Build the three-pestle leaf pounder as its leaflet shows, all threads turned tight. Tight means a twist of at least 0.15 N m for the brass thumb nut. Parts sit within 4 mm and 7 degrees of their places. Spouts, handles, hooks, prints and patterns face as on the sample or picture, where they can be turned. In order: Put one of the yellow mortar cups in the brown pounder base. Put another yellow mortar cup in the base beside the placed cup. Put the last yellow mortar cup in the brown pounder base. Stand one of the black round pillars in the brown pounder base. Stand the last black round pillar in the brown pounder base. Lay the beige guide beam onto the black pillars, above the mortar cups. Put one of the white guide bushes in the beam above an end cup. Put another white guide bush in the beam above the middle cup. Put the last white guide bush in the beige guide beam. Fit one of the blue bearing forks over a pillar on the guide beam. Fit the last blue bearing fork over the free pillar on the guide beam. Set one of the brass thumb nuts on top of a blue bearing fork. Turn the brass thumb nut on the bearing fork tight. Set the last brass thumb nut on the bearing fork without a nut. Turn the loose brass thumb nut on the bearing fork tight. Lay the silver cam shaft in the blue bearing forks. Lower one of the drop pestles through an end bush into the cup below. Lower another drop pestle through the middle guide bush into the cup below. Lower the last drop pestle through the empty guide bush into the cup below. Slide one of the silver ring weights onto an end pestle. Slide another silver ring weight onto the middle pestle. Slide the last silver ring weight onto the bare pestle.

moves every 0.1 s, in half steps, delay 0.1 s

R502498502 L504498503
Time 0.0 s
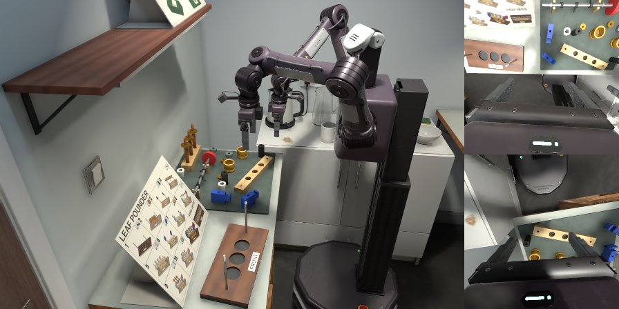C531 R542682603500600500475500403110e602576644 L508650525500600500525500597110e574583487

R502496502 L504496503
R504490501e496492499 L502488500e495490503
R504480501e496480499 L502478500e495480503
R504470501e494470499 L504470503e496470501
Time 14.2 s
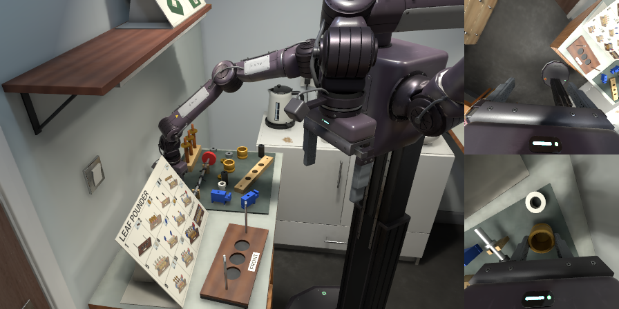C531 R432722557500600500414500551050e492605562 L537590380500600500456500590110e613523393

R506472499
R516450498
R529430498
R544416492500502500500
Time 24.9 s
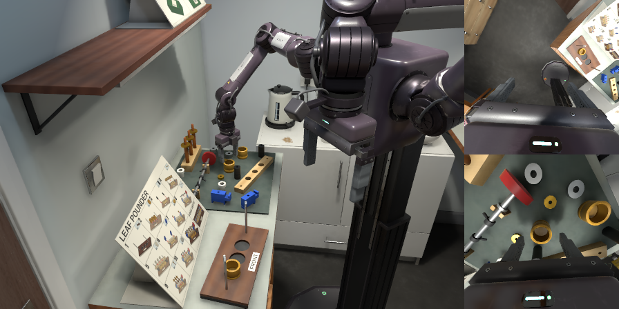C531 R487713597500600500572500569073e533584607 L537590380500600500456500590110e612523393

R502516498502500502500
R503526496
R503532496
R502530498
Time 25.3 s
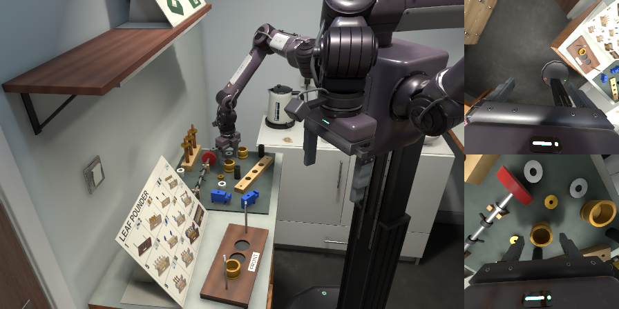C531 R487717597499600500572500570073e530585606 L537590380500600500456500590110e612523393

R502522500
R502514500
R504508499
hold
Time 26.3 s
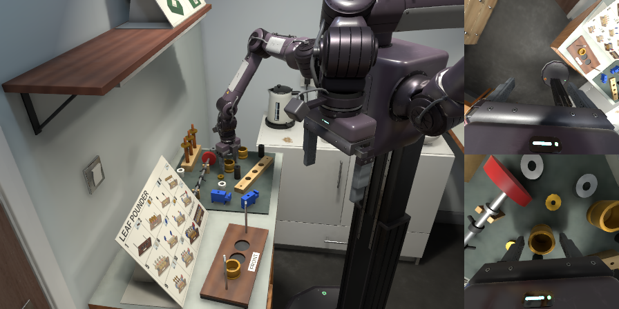C531 R487723597499600500572500570073e525588603 L537590380500600500456500590110e612523393

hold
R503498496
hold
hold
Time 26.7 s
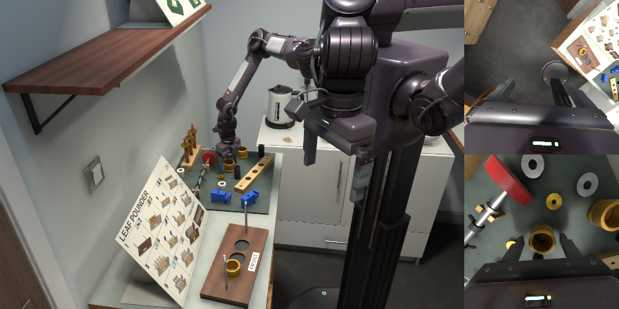C531 R487723596499600500572500569073e525588603 L537590380500600500456500590110e612523393

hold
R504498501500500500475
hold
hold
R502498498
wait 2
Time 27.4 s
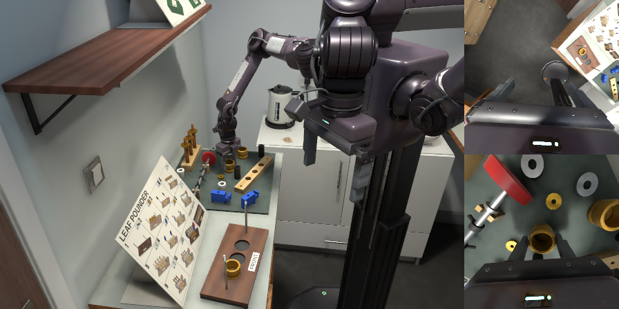C531 R487723596500600500572500569049e525588603 L537590380500600500456500590110e612523393

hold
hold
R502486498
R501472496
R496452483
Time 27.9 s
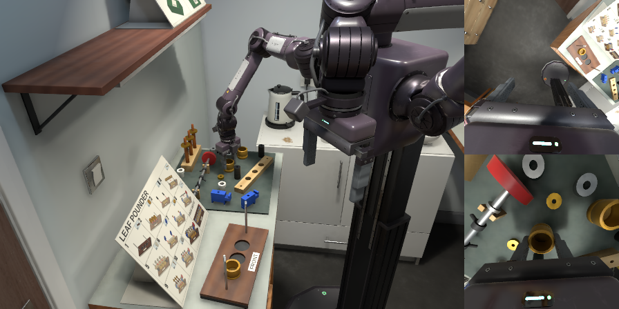C531 R487721596500600500572500569049e526588604 L537590380500600500456500590110e612523393

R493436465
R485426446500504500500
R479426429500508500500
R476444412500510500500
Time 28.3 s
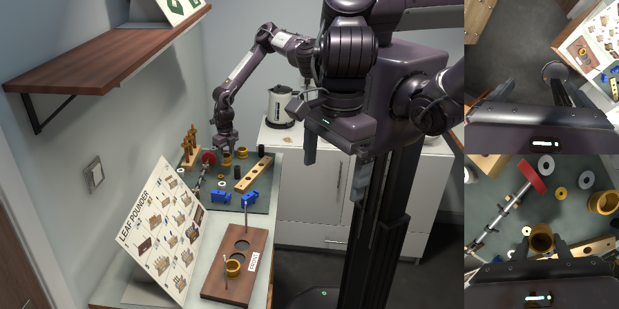C531 R484707587499600500573500568049e532584607 L537590380500600499456500590110e612523393

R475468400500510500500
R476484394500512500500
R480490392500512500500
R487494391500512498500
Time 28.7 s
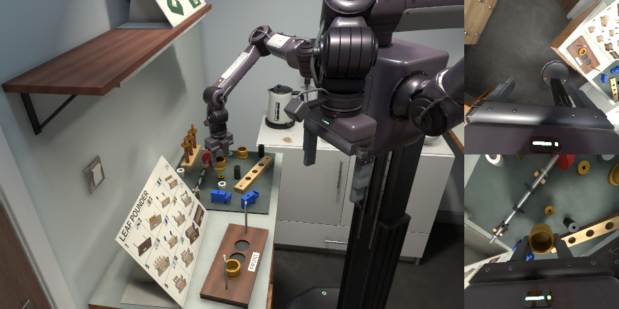C531 R478701565499600500579500561049e526586604 L537590379500600500456500590110e612523393

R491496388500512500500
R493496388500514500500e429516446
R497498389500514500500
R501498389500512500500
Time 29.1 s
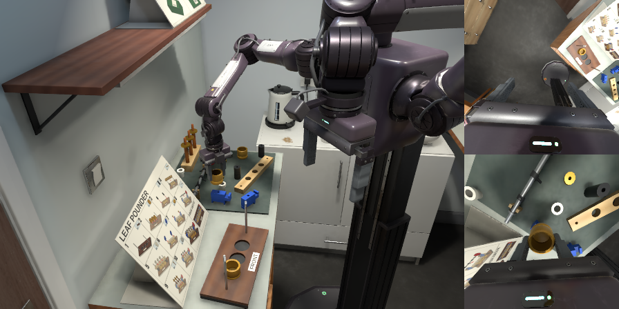C531 R475700540500600501585500553049e512591594 L537590380500600499456500590110e612523393

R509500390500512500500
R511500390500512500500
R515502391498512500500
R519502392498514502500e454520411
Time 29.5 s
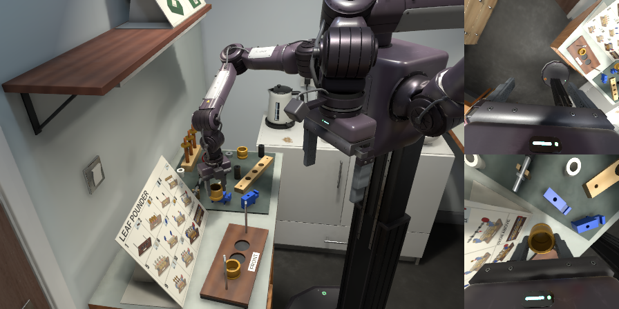C531 R477700516500600501589500545049e499595579 L537590379500600500456500590110e612523393

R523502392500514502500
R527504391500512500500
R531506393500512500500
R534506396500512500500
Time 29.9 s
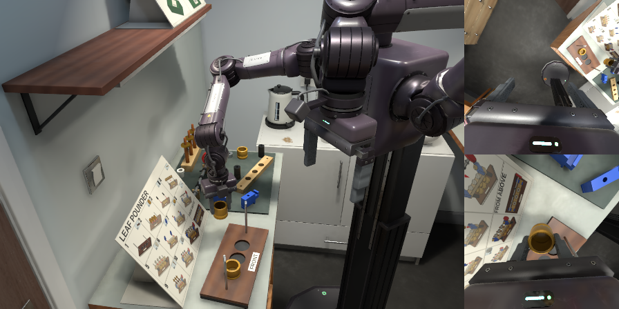C531 R482702492500600501593500536049e490600560 L537590379500600500456500590110e613523393

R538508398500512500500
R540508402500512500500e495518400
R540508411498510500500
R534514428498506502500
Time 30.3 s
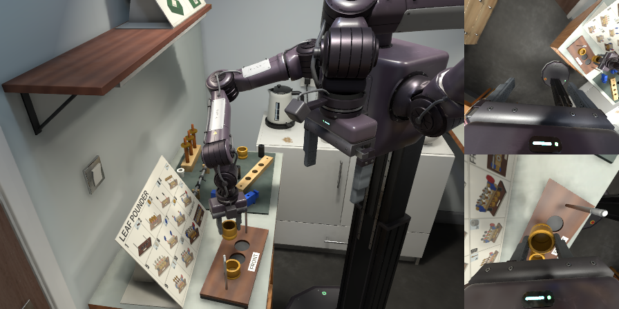C531 R490704469500600501596500527049e488605539 L537590379500600500456500590110e613523393

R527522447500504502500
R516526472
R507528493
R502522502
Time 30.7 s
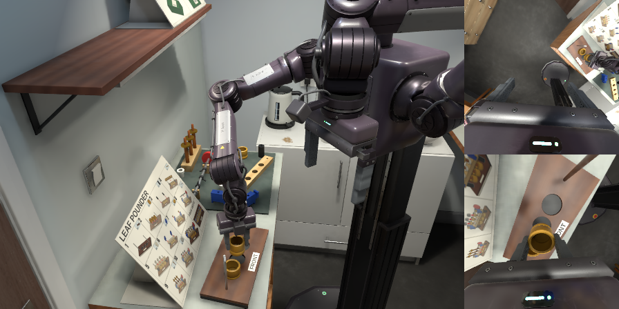C531 R494709459499600501597500525049e490610526 L537590379500600500456500590110e613523393

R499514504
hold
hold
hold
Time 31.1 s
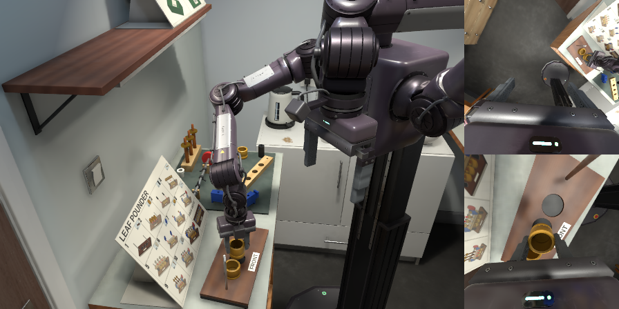C531 R494712459499600501597500525049e491612526 L537590379500600500456500590110e613523393

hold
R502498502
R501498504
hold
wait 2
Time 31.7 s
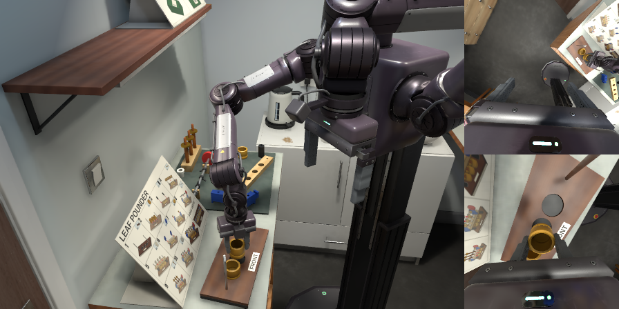C531 R494712459499600501597500525049e491611526 L537590379500600500456500590110e613523393

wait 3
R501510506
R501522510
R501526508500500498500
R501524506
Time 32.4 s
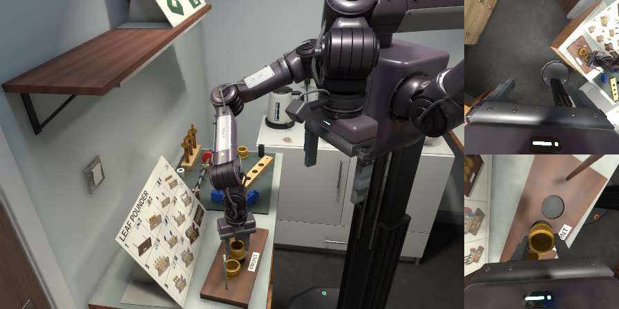C531 R494715460500600501597500525049e491613526 L537590379500600500456500590110e613523393

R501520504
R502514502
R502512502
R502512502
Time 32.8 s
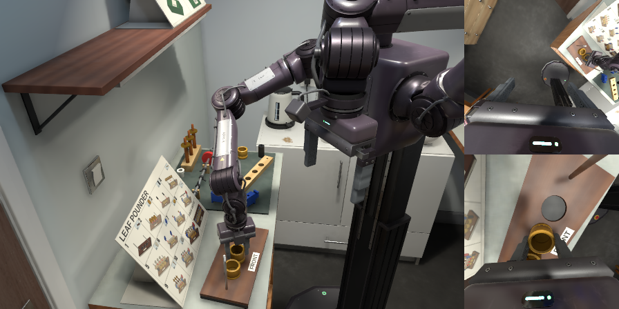C531 R494719460500600501597499525049e492615525 L537590379500600500456500590110e613523393

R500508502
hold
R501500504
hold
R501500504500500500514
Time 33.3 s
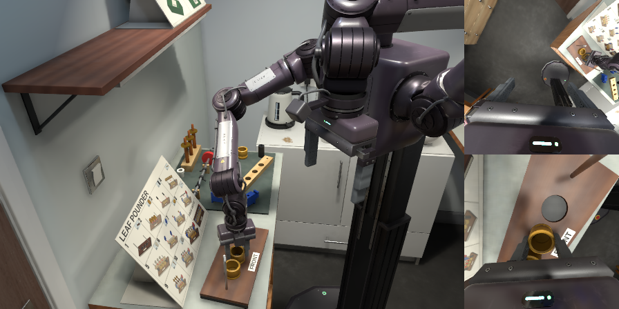C531 R494721460500600501597500525049e493616525 L537590379500600500456500590110e613523393

hold
hold
hold
hold
hold
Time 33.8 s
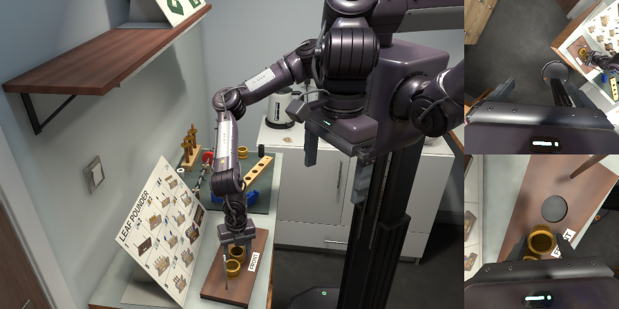C531 R494721460500600501597500525063e493616525 L537590379500600500456500590110e613523393

hold
hold
R502486500500500500510
R500472502
R493454509
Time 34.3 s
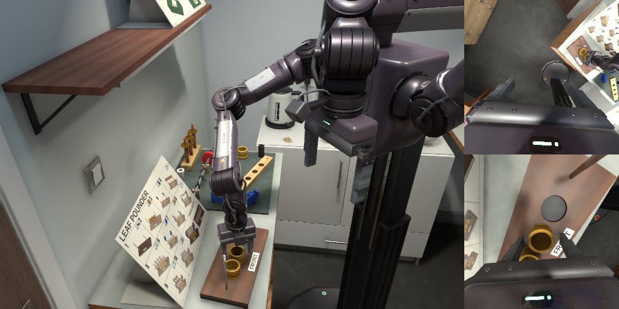C531 R495719460500600501597500525073e493615525 L537590379500600500456500590110e613523393

R485442522
R467454550e483468550
R453476580e486470573
R456490601e492474586
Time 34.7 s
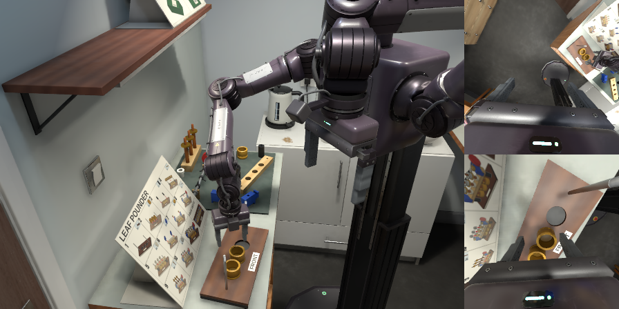C531 R489709468500600501597500525073e489610533 L537590379500600500456500590110e613523393

R467492607e501478595
R481490608e509478596
R489492610500502500500e516476593
R495494610
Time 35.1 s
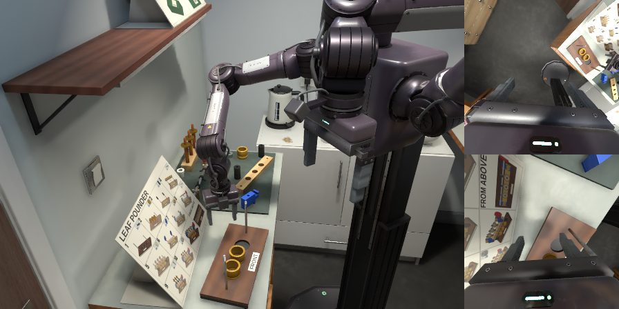C531 R482708491500600500597500525073e490604553 L537590379500600500456500590110e613523393

R501494611500500500500
R505494610
R507494610
R511494611
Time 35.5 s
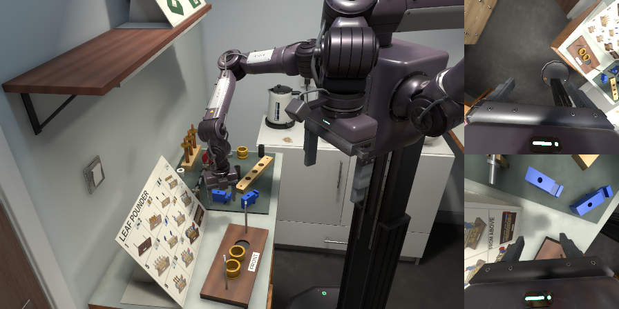C531 R482706515500600500597500524073e497599575 L537590379500600500456500590110e613523393

R513496609
R516498607
R518498607
R518496607
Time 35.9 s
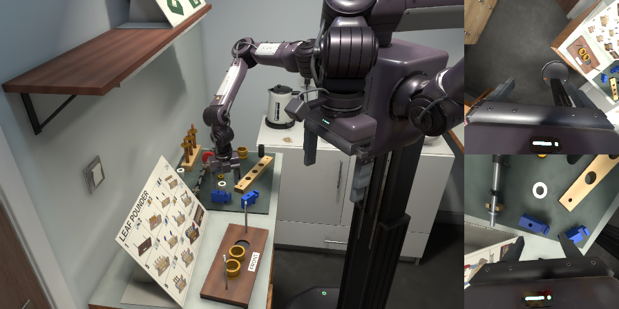C531 R485706540500600500597500524073e510594592 L537590380500600500456500590110e612523393

R520498608
R522500608498500500500
R522500608
R522500606
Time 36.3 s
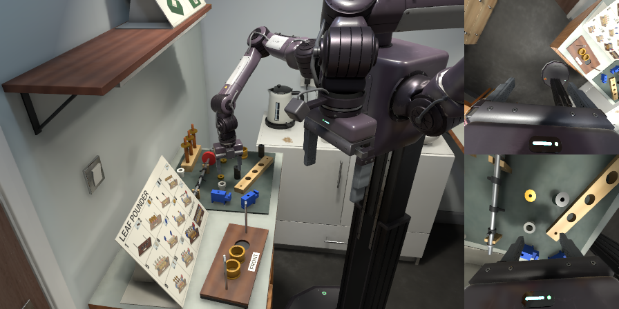C531 R489706564501600500597500524073e525587603 L537590380500600500456500590110e612523393

R524502606e553480523
R526504606e548482517
R526504604e539482511
R526504604e531484508
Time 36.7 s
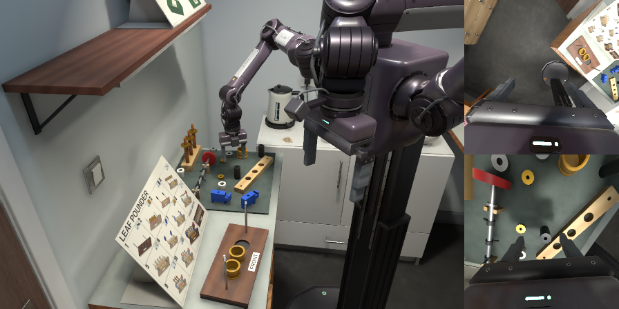C531 R493707588500600499597500524073e537581608 L537590380500600500456500590110e612523393

R526506604e524488505
R525506600e520494505
R526506594e510494501
R523506580e502496500
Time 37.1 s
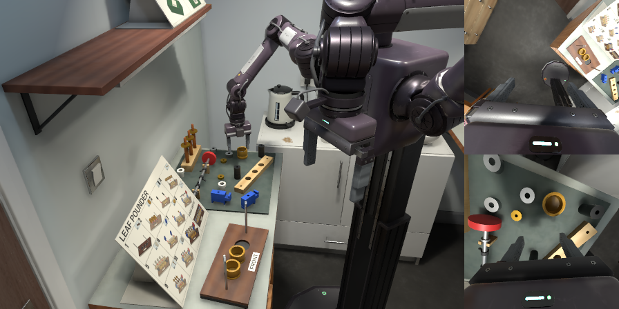C531 R498708610500600499597500524073e544579610 L537590380500600500456500590110e612523393

R521508565
R512510544
R508512527
R506512513
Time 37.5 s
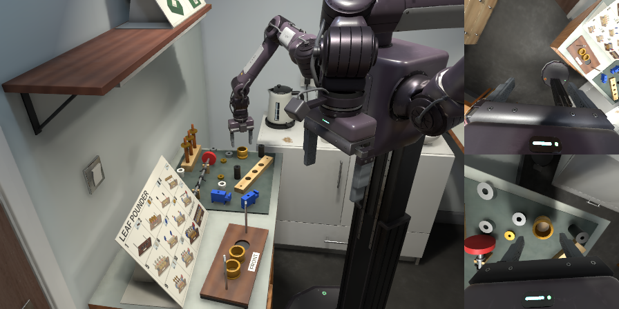C531 R502711623501600499597500524073e543579610 L537590380500600500456500590110e612523393

R505510507
hold
hold
hold
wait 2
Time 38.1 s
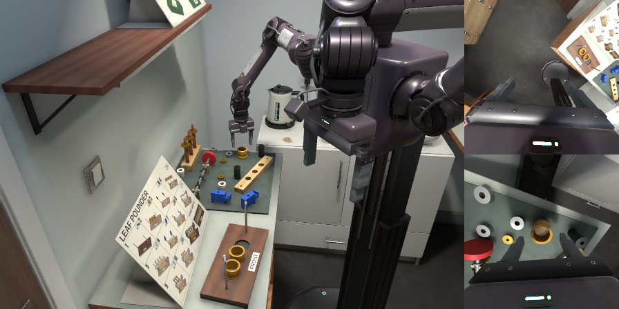C531 R502713625500600499597500524073e541580609 L537590380500600500456500590110e612523393

R503500496
hold
R503498496
hold
hold
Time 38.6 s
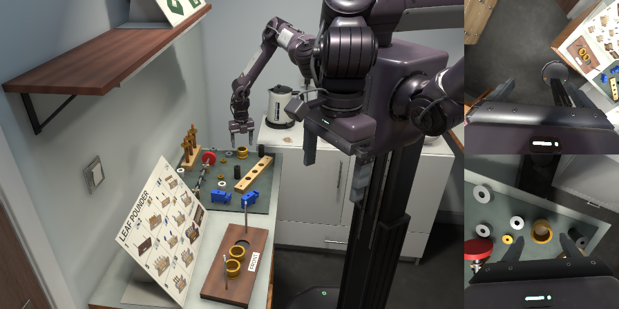C531 R502713624500600500597500524073e541580609 L537590380500600500456500590110e612523393

R504506501
R504516501500500502500
R502526500
R500532500
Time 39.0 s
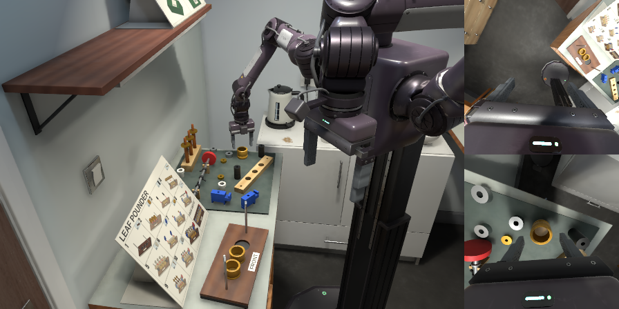C531 R503715625500600499597500524073e540581609 L537590380500600500456500590110e612523393

R502528500502500500500e465514487
R502520498e471510490
R504514499e481508493
R504510499e486506496
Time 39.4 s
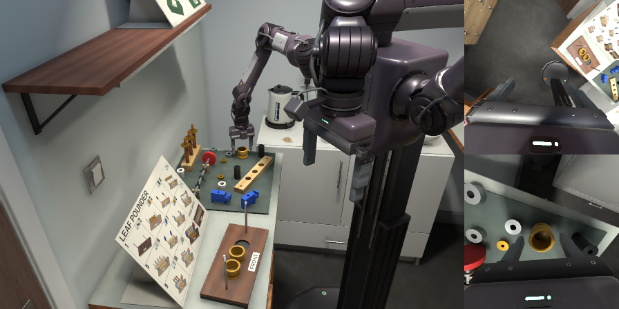C531 R502721625500600500597500524073e533584607 L537590380500600499456501590110e612523393

Re492504499
hold
hold
hold
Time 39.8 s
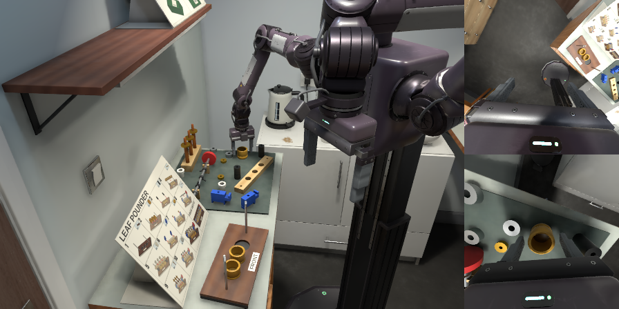C531 R503723625500600500597500524073e532584606 L537590380500600500456500590110e612523393

R502498498500500500474
hold
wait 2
R502498500
hold
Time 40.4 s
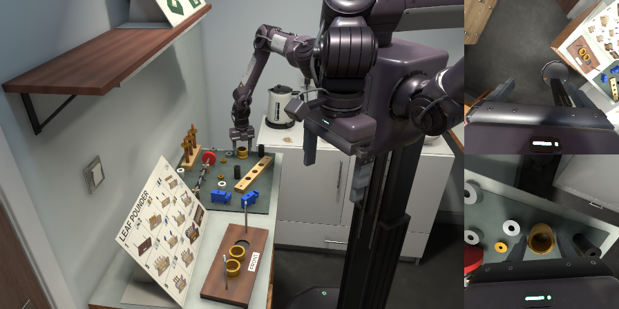C531 R503723625500600500597500524053e532584606 L537590380500600500456500590110e612523393

hold
hold
R502486498
R501474494
R493462477
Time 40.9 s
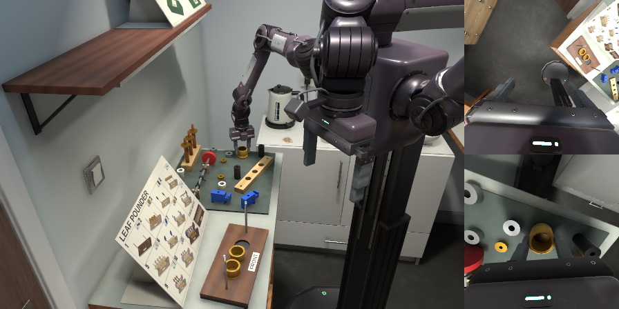C531 R502722625500600500597500524049e533584607 L537590380500600500456500590110e612523393

R486454456
R475454430
R469458413
R466460407
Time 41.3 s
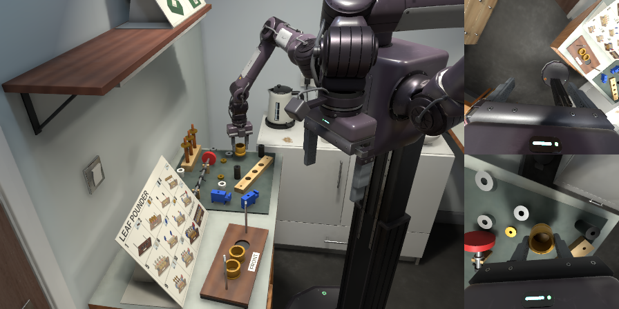C531 R499713615500600500597500524049e539579609 L537590380500600499456500590110e612523393

R465462404
R467462403
R471464403
R471470401
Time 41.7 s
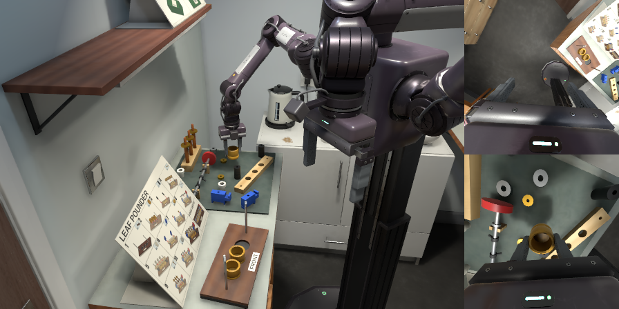C531 R491705594500600500597500524049e539579609 L537590379500600500456500590110e612523393

R471478399
R472488397
R472494395
R474498394
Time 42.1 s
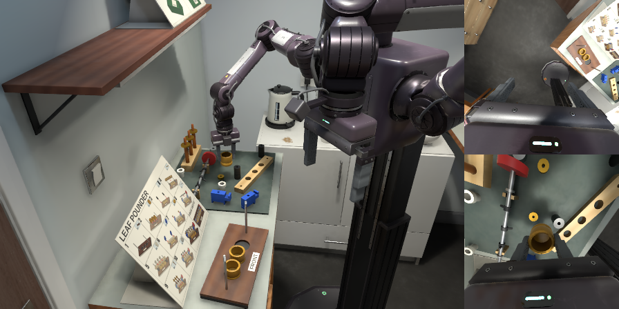C531 R484700573500600500597500524049e531583606 L537590380500600500456500590110e612523393

R476498394
R480498394
R482500395
R486500393
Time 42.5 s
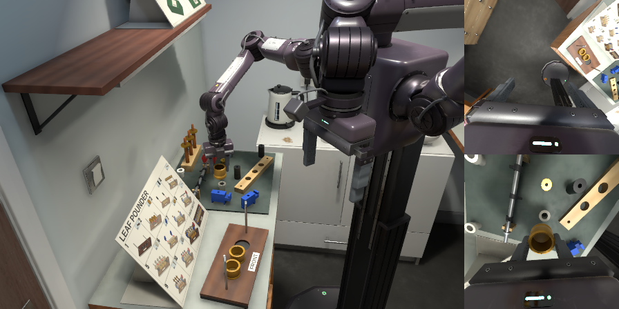C531 R478700549500600500597500524049e517590598 L537590380500600500456500590110e612523393

R489500391e434528435
R493502392e437524429
R496504393e442526423
R505504392
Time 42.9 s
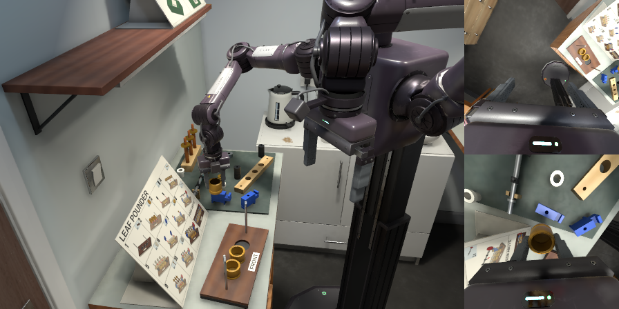C531 R475700525500600500597500524049e504597585 L537590379500600499456500590110e612523393

R513504393
R520504396
R530506399
R543506403
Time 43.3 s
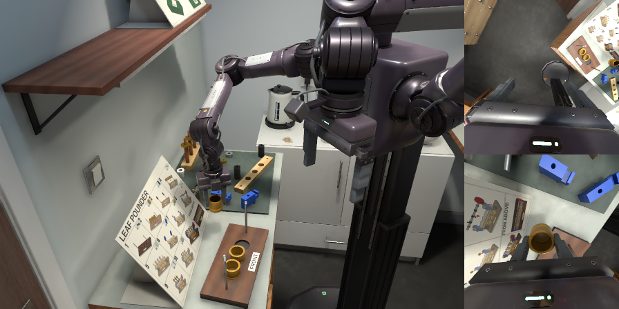C531 R477702502500600500597500524049e494603567 L537590379500600500456500590110e612523393

R555506409e483522419
R565506424e490520428
R569508439e496522439
R562516458e500522454
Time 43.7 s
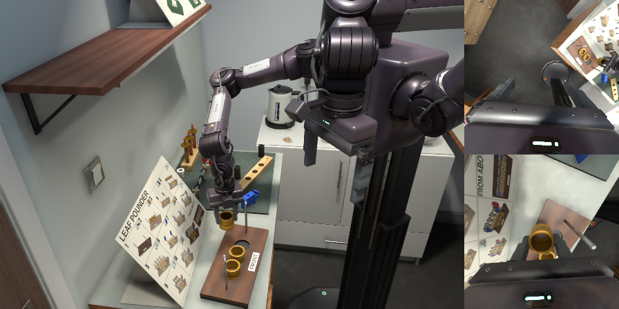C531 R488703481500600500597500524049e490608550 L537590379500600500456500590110e613523393

R550522475
R530526490
R510526497
R502522502
